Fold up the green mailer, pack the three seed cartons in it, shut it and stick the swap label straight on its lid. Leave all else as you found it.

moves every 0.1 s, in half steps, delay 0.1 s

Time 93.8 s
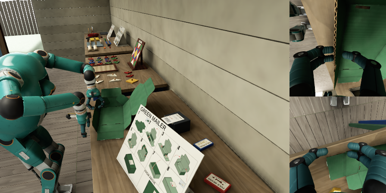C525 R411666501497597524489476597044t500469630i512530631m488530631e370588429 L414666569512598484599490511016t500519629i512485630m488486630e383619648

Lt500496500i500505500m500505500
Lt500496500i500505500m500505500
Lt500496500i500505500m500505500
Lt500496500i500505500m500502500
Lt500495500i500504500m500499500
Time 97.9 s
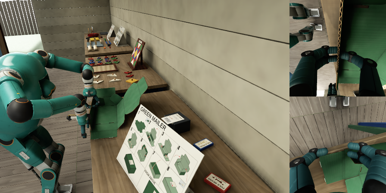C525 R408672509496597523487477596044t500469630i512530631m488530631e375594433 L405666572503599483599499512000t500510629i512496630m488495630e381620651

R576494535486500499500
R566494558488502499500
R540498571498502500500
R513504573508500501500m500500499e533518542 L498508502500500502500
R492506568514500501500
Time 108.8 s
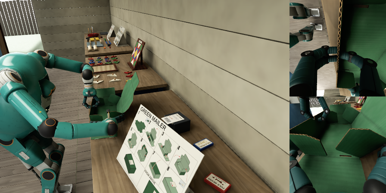C525 R434671540475530592597500526126t500398626i512602629m488602629e385630458 L405666572503598483599499512000t500510629i512495630m488495630e381620652

R484500523500522500500
R495500518500516502500t500503502i500497502m500498502
R497500508t500504503i500496503m500497502
R500500504t500504503m500497502
R502502504t500503503i500497503m500497502
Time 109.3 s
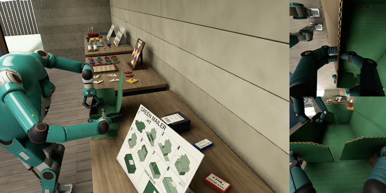C525 R430671543487531594599500513126t500400627i512601630m488600631e377631449 L405666572503599483599499512000t500510629i512495630m488495630e381620652

Rt500503503i500496503m500498502
hold
hold
Lt500492495i500507496m500505498
Rm500499500 Lt500501500i500501500m500501500
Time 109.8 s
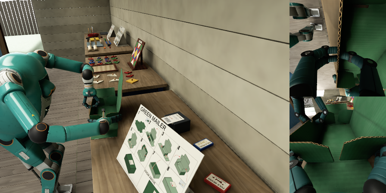C525 R430671543487531594599500514126t500400628i512600630m488598633e378631449 L405666572503599483599499512000t500510629i512495630m488495630e381620652

Lt500502500i500499500m500499500
Rm500499500 Lt500502500i500497500m500497500
Rt500504503i500496503m500499501 Lt500503500i500496500m500496500
Lt500508501i500489500m500489500
Rt500504503m500499501 Lt500507500
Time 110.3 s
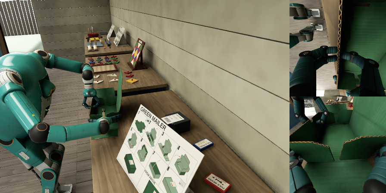C525 R431671543486531594599501514126t500401629i512599631m488596633e378631450 L405667572502599483599500512003t500513629i512493630m488493630e380621652

Lt500503500i500493501
Lt500499500
hold
hold
hold
L506486500500498500500t500502500i500498500m500498500
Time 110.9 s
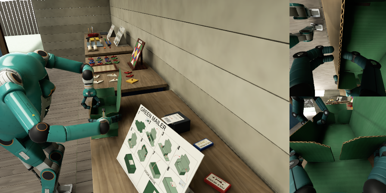C525 R431671543486531594599501514126t500403629i512598632m488595634e378631450 L405667572502599483599500512017t500518629i512484631m488483630e380621652

L510466501500496500500t500504500i500496500m500496500
L508444501500496500500t500505500i500494500m500495500
L500430506500492500500t500503500i500496500
L480434533494472502500t500506500i500494500m500494500
L462448562490450505500t500503500i500497500m500497500
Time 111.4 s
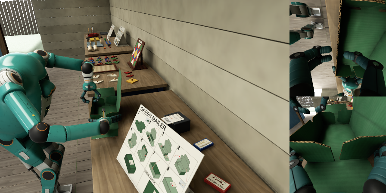C525 R431671543486531594599501514126t500403630i512598632m488595634e378631450 L406653573503598482598500518027t500522629i512478631m488478630e383615652

Rt500502501 L453466583487436509500t500506501i500494500m500494501
Rt500501501 L452476591485430509500t500503500i500497500m500497500
L462486596483430511500t500506500i500495500m500494500
Rt500502501i500497502m500499500 L472492598481428515500t500502500i500498500m500498500
L484496595479428521500t500503500i500497500m500497500
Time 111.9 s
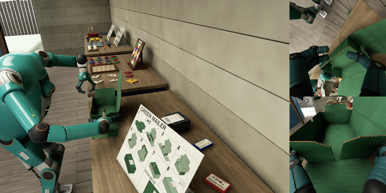C525 R431671543486531594599501514126t500403630i512598632m488595634e378631450 L395646597509596472569514571041t500530629i512472631m488471631e365613676

L496500592476426529500t500502500i500497500m500498500
Rt500501501m500501499 L510504589474426534500t500502500
Rt500500501i500498501 L524508588472432536500t500502500m500498500
L541518581470444530500
L550530569471458522500
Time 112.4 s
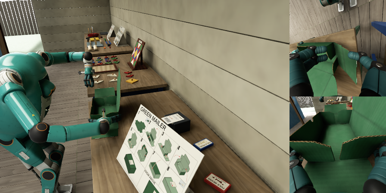C525 R431671543486531594599500514126t500403630i512597632m488595633e378631450 L397646621507589454504545589047t500533629i512469631m488469631e336606693

L547542545477478513500
L537546520488494503500
L520532505
hold
hold
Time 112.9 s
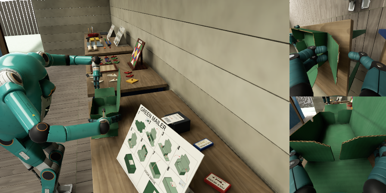C525 R431671543486531594599501514126t500402630i512596632m488595633e378631450 L406655629507582443488558581048t500533629i512468631m488468631e333612692

hold
L505518490498498500500
L507534478496498500500
L508530462494500500500
Rm500501499 L511512449492500497500
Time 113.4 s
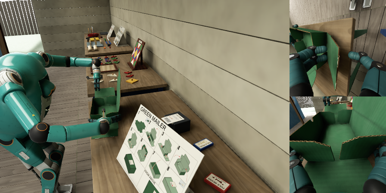C525 R431671543486531594599501514126t500402630i512596632m488595633e378631450 L407659626508581441488559580048t500533629i512468631m488468631e334615691

L511486447488500497500
L509464450486500499500
L509462448484498499500
L508472442484500497500
L508482440484500497500
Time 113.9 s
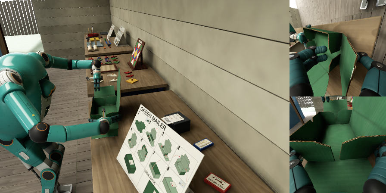C525 R431671543486531594599500514126t500402630i512596632m488596632e378631450 L410654611510573432489569572048t500533629i512468631m488468631e339621687

L508486440484500497500
L508490444488500497500
L507494452490500499500
L506498462494500500500
L504500474
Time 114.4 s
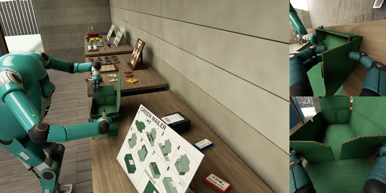C525 R431671543486531594599500514126t500402630i512596632m488596632e378631450 L412650597510564424490577564048t500533629i512468631m488468631e344627682

L501500486
hold
hold
L500502502t500499501
L496512528502500500500
L492522558508500501500t500499501i500501500
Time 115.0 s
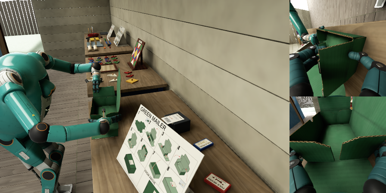C525 R431671543486531594599500514126t500402630i512596632m488596632e378631450 L412651595511565424490576564048t500533630i512468631m488468631e346628681

L490526567512500503500t500499500i500500499
L490520565512500503500t500500501i500501500
L491496576510500501500t500498500i500502500m500502500
L488470587510500501500t500496499i500504499m500504499
L489454583512500503500t500496498m500504499
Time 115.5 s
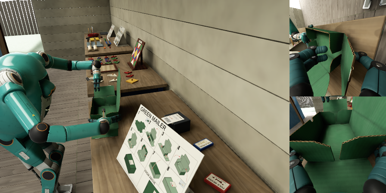C525 R431671543486531594599500514126t500402630i512596632m488596632e378631450 L409653615510572431489570571045t500532630i512470631m488469631e338623687

L491452578514500503500t500500499i500499500m500499500
L492478586516500503500t500502500m500498501
L494510592516500503500
L496516562
Ri500500501 L499506522504502500500
